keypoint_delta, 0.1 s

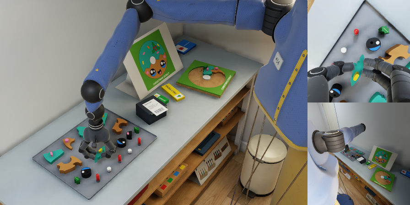R -232 1212 1126, -3 100 0, -100 -3 7, 20, tips 0 -23 159, 15 20 160, -15 19 160. Camera 1276, 1 63 78, 100 -1 0

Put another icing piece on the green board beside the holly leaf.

R503485505484499501514500499t500510495i500493497m500493497
